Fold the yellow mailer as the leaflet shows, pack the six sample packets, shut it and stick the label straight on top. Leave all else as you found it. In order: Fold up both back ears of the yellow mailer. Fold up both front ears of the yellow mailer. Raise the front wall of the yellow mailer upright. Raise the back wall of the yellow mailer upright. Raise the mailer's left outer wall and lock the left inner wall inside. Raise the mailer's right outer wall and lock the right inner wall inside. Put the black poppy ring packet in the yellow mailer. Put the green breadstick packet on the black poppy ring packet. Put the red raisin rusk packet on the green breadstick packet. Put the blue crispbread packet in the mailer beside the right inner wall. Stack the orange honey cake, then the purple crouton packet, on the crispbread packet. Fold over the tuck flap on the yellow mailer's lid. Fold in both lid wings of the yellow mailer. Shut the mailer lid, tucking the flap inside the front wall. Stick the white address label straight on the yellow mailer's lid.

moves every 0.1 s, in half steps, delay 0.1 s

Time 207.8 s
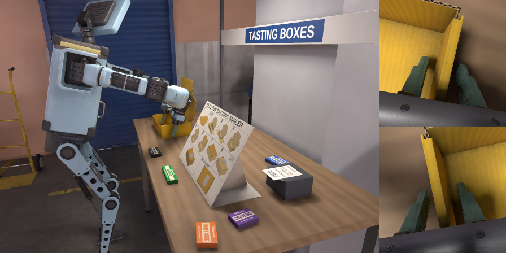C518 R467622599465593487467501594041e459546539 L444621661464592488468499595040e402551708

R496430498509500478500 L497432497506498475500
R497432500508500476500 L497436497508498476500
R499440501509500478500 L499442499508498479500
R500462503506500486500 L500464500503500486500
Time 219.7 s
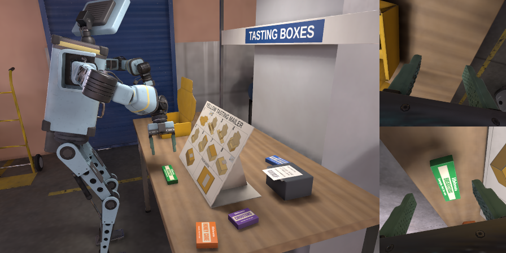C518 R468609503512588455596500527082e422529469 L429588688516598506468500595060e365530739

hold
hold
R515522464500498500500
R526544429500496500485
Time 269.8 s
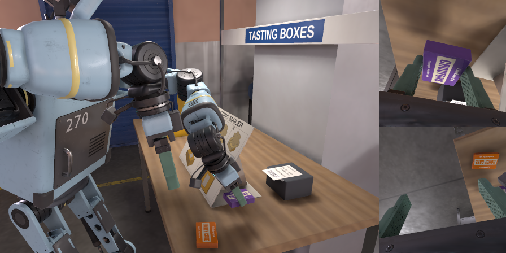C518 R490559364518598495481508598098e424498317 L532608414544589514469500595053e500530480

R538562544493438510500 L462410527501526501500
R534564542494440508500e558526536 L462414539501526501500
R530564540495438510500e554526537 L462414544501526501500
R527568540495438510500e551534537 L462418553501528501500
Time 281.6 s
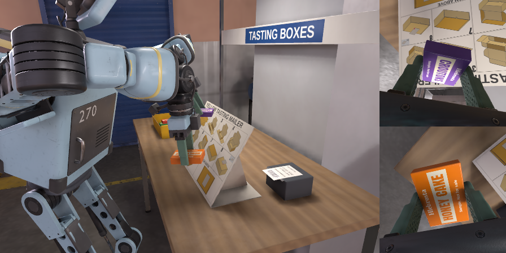C518 R497573412508600498521500598057e449501353 L509558474546588490522500598053e490500559

B489531519
B488533519
B488534519
B488535520
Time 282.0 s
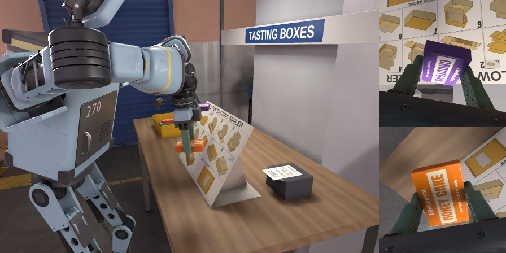C518 R498573434508600499515500599057e453501371 L507558497547588493516500599053e483500578

B487536521
B487537522
B486538523
B486538523
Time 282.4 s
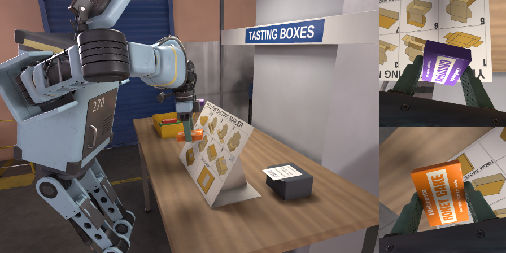C518 R498573454509600499510500600057e457501391 L503558517547588495510500599053e474500600

B486539523
B486540523
B485540523
B485540524
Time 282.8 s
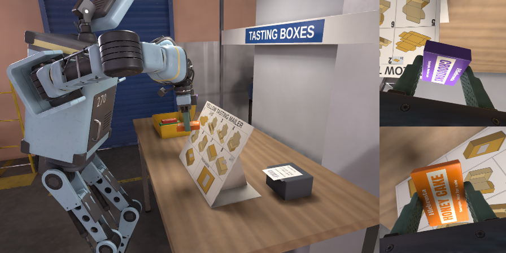C518 R496573482509600500502500600057e460501414 L496558546547588499503500600053e462500623

B485541524
B486540524
B486539523
B486539523
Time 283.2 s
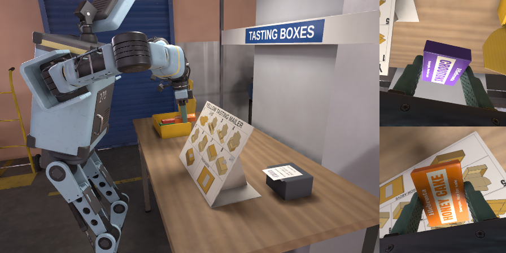C518 R492573508509600501495500600057e461501437 L487557571547588502495500600053e448500646

B486540523
B486539523
B486538522
B487536521
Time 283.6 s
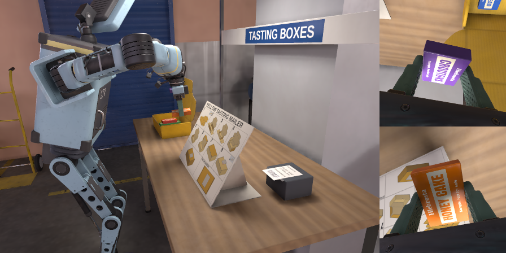C518 R486573533509600501488500599057e461501460 L477558596547588505488500599053e433500667

B488535521
B488534520
B488533519
B488532518
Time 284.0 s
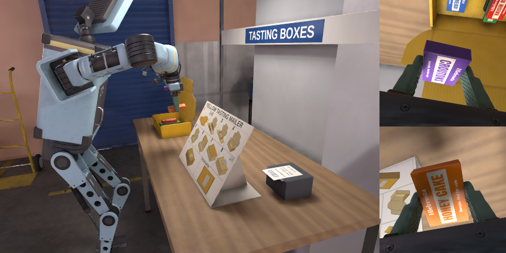C518 R480573555508600502481500598057e459501480 L467558617546588508482500598053e418500686

B489530518
B490529517
B491527516
B492525514
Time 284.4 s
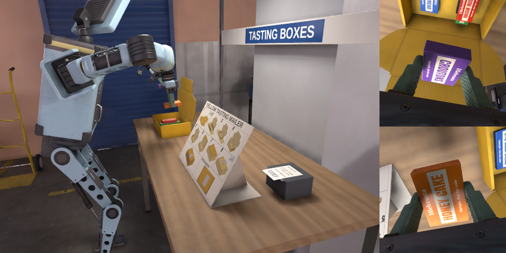C518 R473573573508600502476500597057e456501497 L457557634546588511477500597053e404500701

B492523513
B492521512
B493519512
B494517510
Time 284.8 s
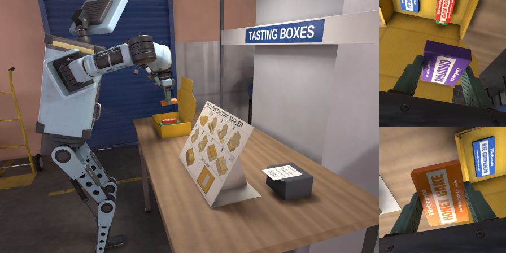C518 R467573587508600502472500596057e453501511 L449558648545588513473500596053e394500712

B495515509
B496512507
B497510506
B497508504
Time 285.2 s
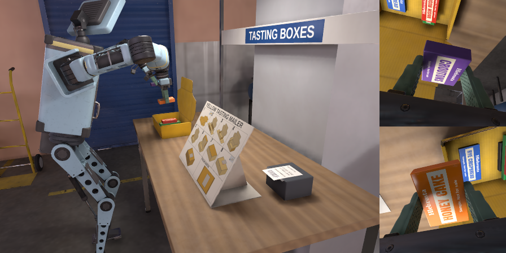C518 R463573596508600503469500595057e452501519 L443558656545588514470500595053e386500718

B498506503
hold
hold
hold
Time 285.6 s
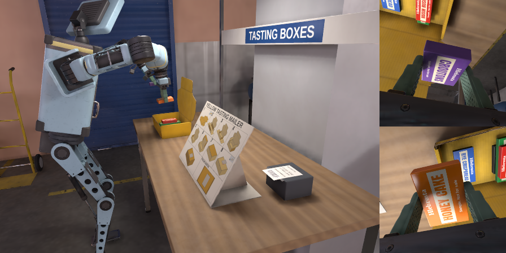C518 R462573599508600503469500595057e451501522 L441557659545588514469500595053e383500721

hold
hold
hold
R511530526500500503500
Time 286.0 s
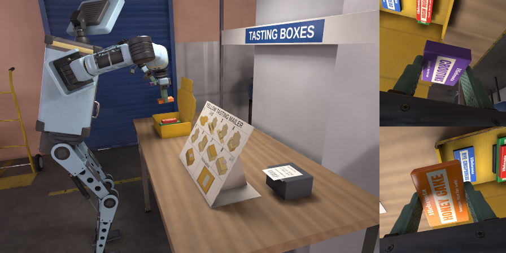C518 R462573599508600503469500595057e451501522 L441558659545588515469500595053e384500721

R523562550498500507500
R525576562497502508500
R525572562497502506500
R522574556498500504500e508546572
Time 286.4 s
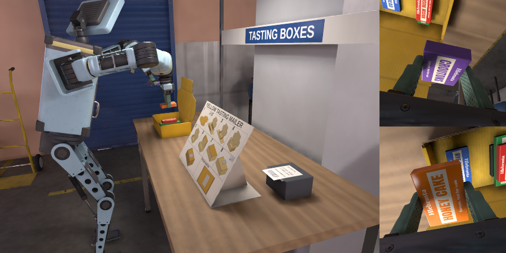C518 R465584608504600501469500595057e454508533 L441558659545588515469500595053e384500721

R520578550498500504500e502548567
R516586537500500503500e500554552
R511594523e497558538
R507598510e496560528
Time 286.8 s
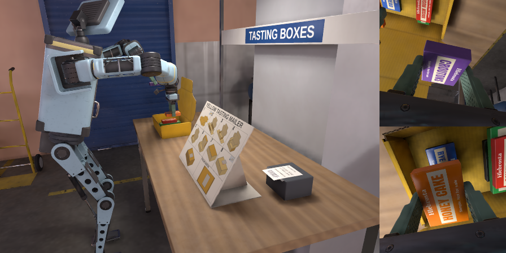C518 R470601618500600500469500595057e455520547 L441557659545588515469500595053e384500721

R503592503500500500500e495556521
R500568500e495542513
R500538500e496522507
R500514500
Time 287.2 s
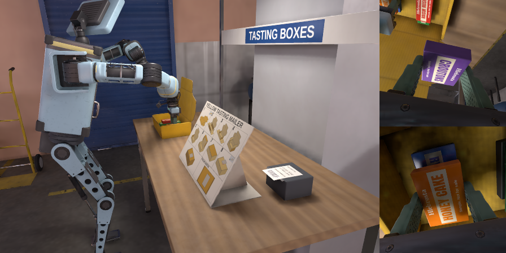C518 R470620620500600499469500595057e454531552 L441558659545588514469500595053e384500721

R499506499500500500516
hold
hold
hold
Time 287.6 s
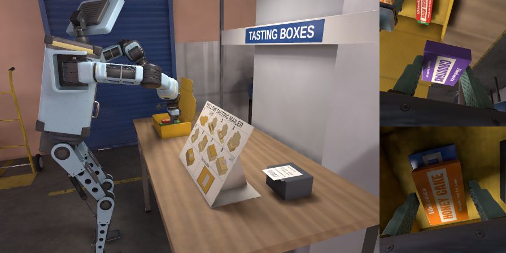C518 R470622620500600500469500595073e453532553 L441558659545588514469500595053e384500721

R500500500
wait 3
R500494500
R500466500
R500434500
R500420500
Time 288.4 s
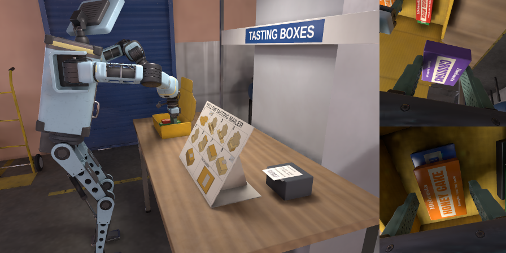C518 R470619620500600500469500595073e453531552 L441558659545588514469500595053e384500721

R499420496500500500491e505448482 L503504494
R498420474502500496500e504442461 L523526475
R497424448502500493484e503442434 L545550452
R498440422503500492500e500452412 L556560437
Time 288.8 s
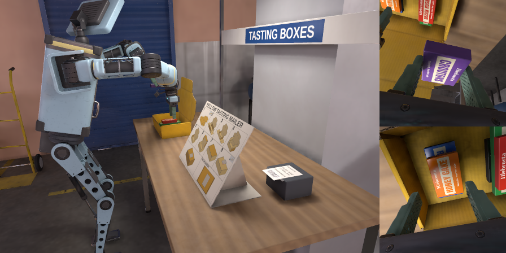C518 R470599616502600501469500595058e455520546 L444561656545588514469500595053e386501719

R497462407502500493492e493466402 L557562435
R497476401503500494500e486476398 L557556438
R499488400503500494493 L558556439
R499500397500500494500 L557560438
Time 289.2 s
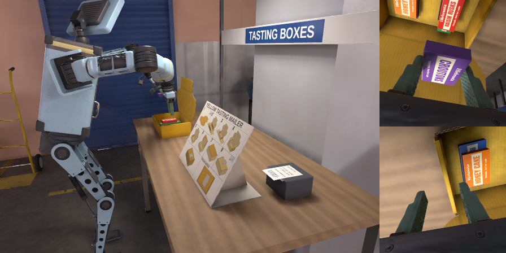C518 R469592599507600503469500595047e453511525 L455572643545588515469500595053e400508705

R502498397500500494500 L557558438
R502496397500500494500e460496403 L554564441e536540427
R503494404500500494500e456498410 L548570443e530542427
R502496441e470500445 L538576450e522550436
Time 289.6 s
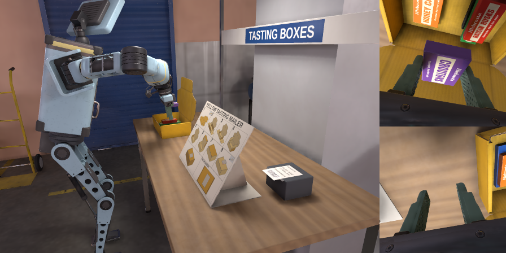C518 R469591577512599504469500595040e446511503 L467586630544588515469500595053e410517690

R501500480500500500500 L525580460e516554447
L513552479
R500500503 L506520495
hold
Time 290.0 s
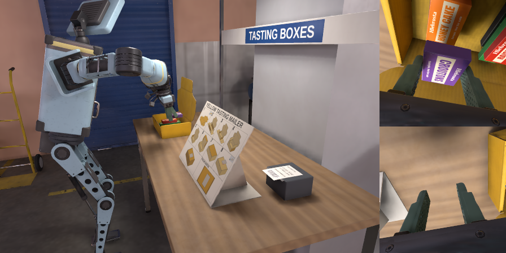C518 R470591569513599504469500595040e442511496 L473601621545588514469500595053e413527679

hold
hold
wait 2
R501502499
hold
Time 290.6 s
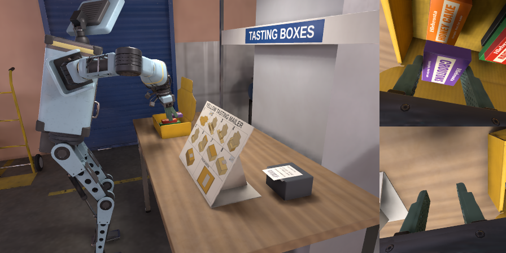C518 R470591569513599504469500595040e442511496 L473601621545588514469500595053e413527679

hold
hold
L496548498
L492588497
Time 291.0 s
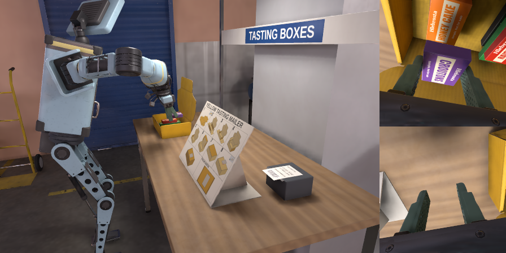C518 R470591569513599504469500595040e442511496 L473601621545588514469500595053e413527679

L492580497e498546486
R501498501 L499540499e499518490
L500518500
L497508500500500500516
